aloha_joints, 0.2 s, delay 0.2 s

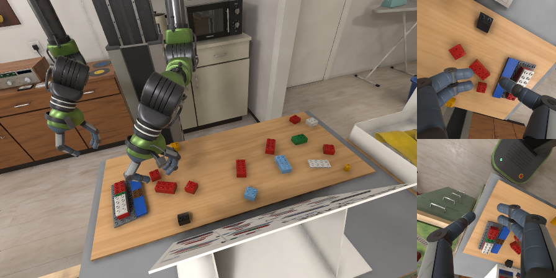R joints -26 -10 118 -39 -96 -111, 402 -144 132, 0 0 -100, -62 78 0, 37, tips 0 -28 146, 12 26 146, -12 27 147. L joints -7 11 92 33 -80 125, 561 101 120, 0 -1 -100, 45 -89 1, 40, tips 0 29 130, 12 -28 130, -12 -28 131. Torso joints 771. Camera 941 230 547, -76 4 -64, 13 99 -9
[-0.122, 0.196, 1.603, 0.582, -1.395, 2.177, 0.32, 0.000, 0.029, 0.130, 0.012, -0.028, 0.130, -0.012, -0.028, 0.131, -0.447, -0.182, 2.063, -0.680, -1.669, -1.940, 0.30, 0.000, -0.028, 0.146, 0.012, 0.026, 0.146, -0.012, 0.027, 0.147, 0.771]

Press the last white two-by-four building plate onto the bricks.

[0.120, 0.135, 1.661, 0.592, -1.421, 2.132, 0.32, 0.000, 0.029, 0.130, 0.012, -0.028, 0.130, -0.012, -0.028, 0.131, -0.453, -0.203, 2.054, -0.679, -1.647, -1.919, 0.30, 0.000, -0.028, 0.146, 0.012, 0.026, 0.147, -0.012, 0.027, 0.147, 0.771]
